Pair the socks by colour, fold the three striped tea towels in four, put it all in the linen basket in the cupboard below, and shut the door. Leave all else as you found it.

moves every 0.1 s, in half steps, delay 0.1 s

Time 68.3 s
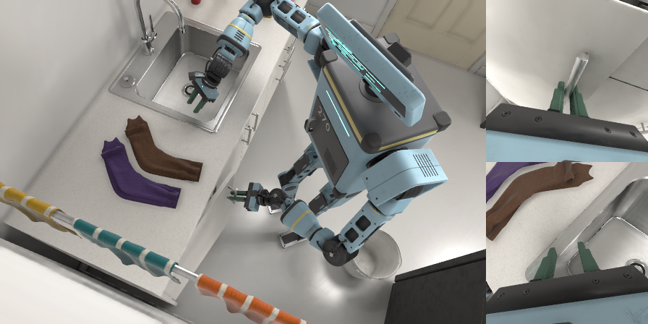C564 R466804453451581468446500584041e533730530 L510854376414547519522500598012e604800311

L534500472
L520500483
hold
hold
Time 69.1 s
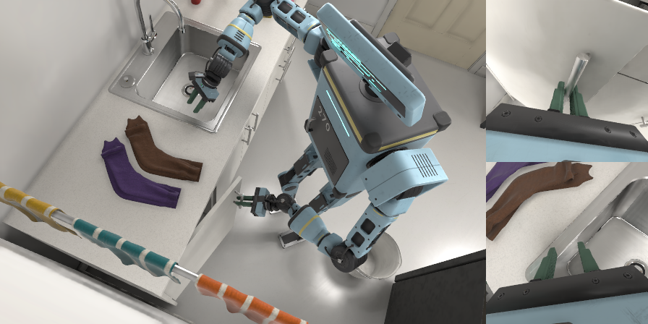C564 R466804453451581468446500584041e533730530 L516854371414547519521500598012e610799306

L552500450e544480453
L560500438e555474450
L561500429500500500500
L557500427
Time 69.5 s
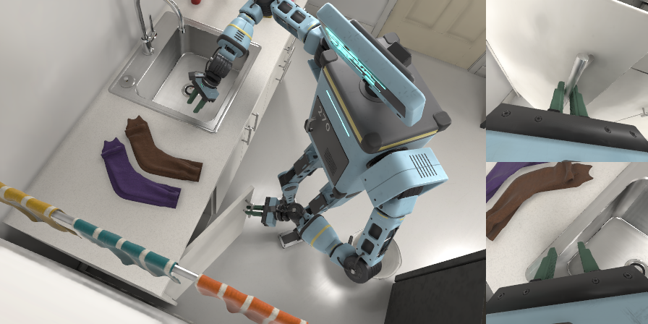C564 R466804453451581468446500584041e533730530 L528854358414547519521500598012e621794296

L554500424
L552502421e551458455
L548502419e545456457
L543502418e545456463
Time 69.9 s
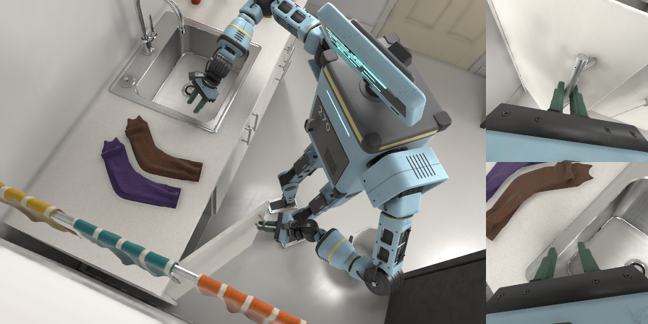C564 R466804453451581468446500584041e533730530 L540854341414547519522500598012e633785286

L540502413e540454467
L536502411e534454469
L531502409e527456473
L526502412e518458475
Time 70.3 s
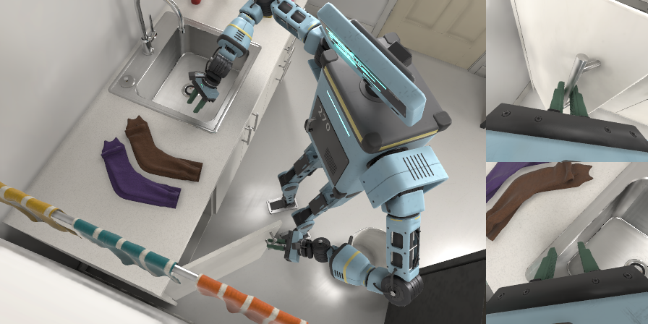C564 R466804453451581468446500584041e533730530 L549854323414547519522500598012e641775279

L518502428
L509502448
L502502475
hold
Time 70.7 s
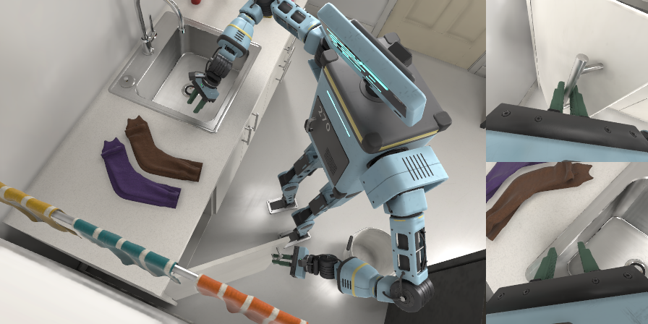C564 R466804453451581468446500584041e533730530 L552854311414547519522500598012e643769276

hold
L496502498500500500516
hold
hold
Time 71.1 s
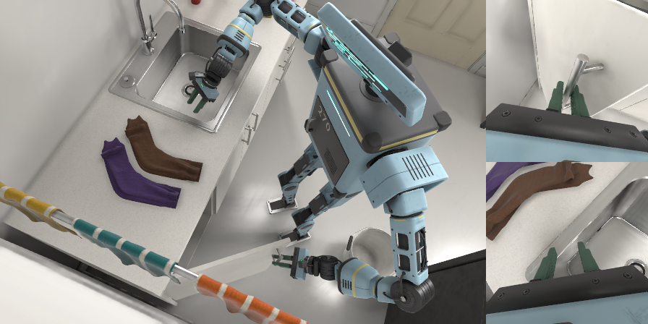C564 R466804453451581468446500584041e533730530 L552854311414547519522500598028e642769276

hold
L504498499
L525490492
L547480485
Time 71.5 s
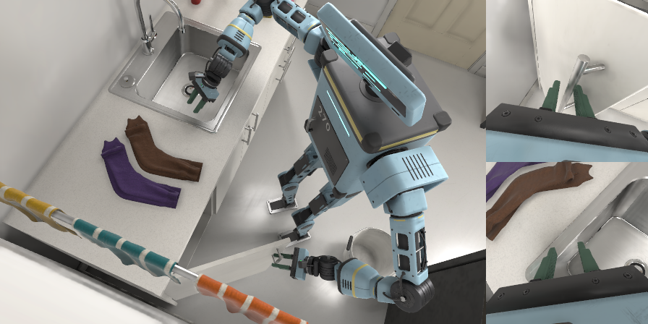C564 R466804453451581468446500584041e533730530 L554853310414547519521500598028e643768275

L559468487
L564460496500498497496
L555460517500492490500
L543464540498486481494
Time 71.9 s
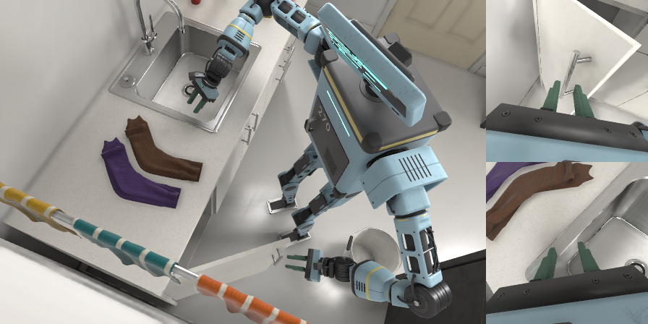C564 R466804453451581468446500584041e533730530 L567845310415550516519500598024e649756271

L540466558497484477500
L543468571495484475494
L532470580497482474500
L512474586500478472495
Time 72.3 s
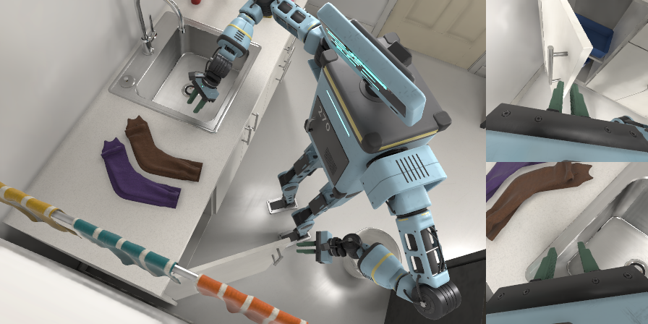C564 R466804453451581468446500584041e533730530 L575838325424565504506500600014e650755271

L489478584500478472500
L470484574501480473500
L452488552502482477500
L439492527502484483492
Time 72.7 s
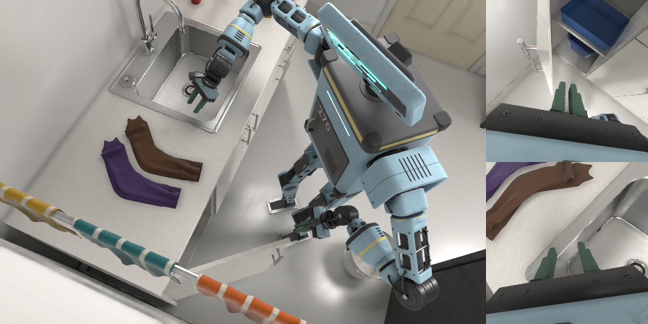C564 R466804453451581468446500584041e533730530 L569834341438579494490499599008e643775280

L425496500501486489500
L412498482501488492500
L416498473499490493500
L432498471501492494500
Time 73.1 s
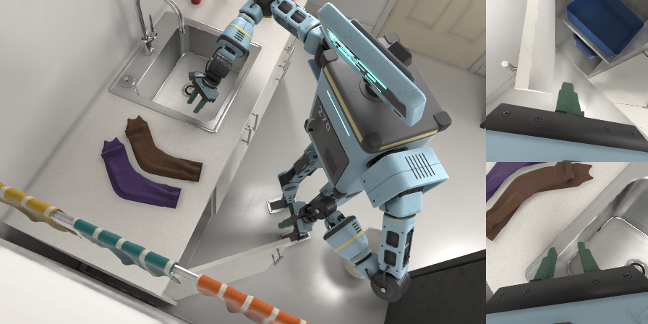C564 R466804453451581468446500584041e533730530 L552833338445583489480500598000e630784285

L458498478502494496500
L484500490
hold
L500500500
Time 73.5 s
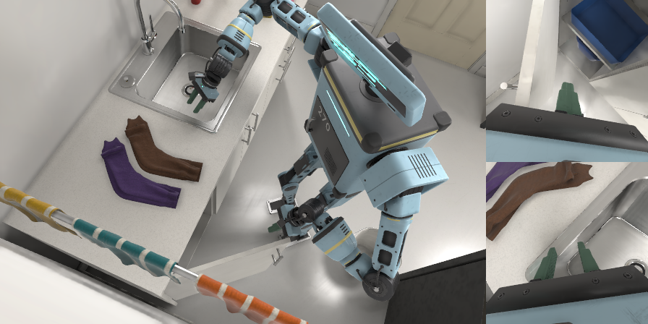C564 R466804453451581468446500584041e533730530 L546833336447584488478500598000e627784285

hold
L504500489
L510500474
L512500464
L514500463
